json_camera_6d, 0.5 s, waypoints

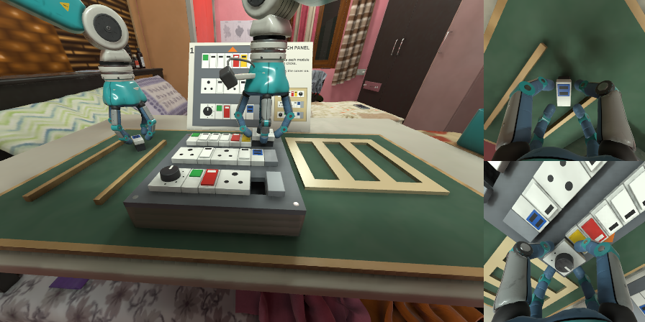R 44 -60 358, 0 87 50, 5 -50 87, 44, tips 0 -29 123, 28 0 123, 0 29 123, -28 0 123. L -267 -66 438, -1 87 49, 12 -49 86, 45, tips 0 29 123, 29 0 123, 0 -29 123, -29 0 123. Camera 208, 0 -87 -50
{"right": {"position": [0.044, -0.060, 0.358], "rotation": [-0.999, -0.024, 0.043, 0.050, -0.495, 0.867], "gripper": 0.044, "thumb": [0.000, -0.029, 0.123], "index": [0.028, 0.000, 0.123], "middle": [0.000, 0.029, 0.123], "ring": [-0.028, 0.000, 0.123]}, "left": {"position": [-0.267, -0.066, 0.438], "rotation": [-0.992, -0.070, 0.101, 0.122, -0.489, 0.864], "gripper": 0.045, "thumb": [0.000, 0.029, 0.123], "index": [0.029, 0.000, 0.123], "middle": [0.000, -0.029, 0.123], "ring": [-0.029, 0.000, 0.123]}}

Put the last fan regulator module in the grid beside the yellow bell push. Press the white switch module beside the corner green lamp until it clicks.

{"right": {"position": [0.044, -0.073, 0.351], "rotation": [-1.000, 0.008, -0.014, -0.016, -0.493, 0.870], "gripper": 0.040, "thumb": [0.000, -0.025, 0.123], "index": [0.027, 0.000, 0.123], "middle": [0.000, 0.025, 0.123], "ring": [-0.027, 0.000, 0.123]}, "left": {"position": [-0.267, -0.059, 0.443], "rotation": [-0.992, -0.070, 0.101, 0.122, -0.489, 0.864], "gripper": 0.037, "thumb": [0.000, 0.025, 0.123], "index": [0.024, 0.000, 0.123], "middle": [0.000, -0.025, 0.123], "ring": [-0.024, 0.000, 0.123]}}
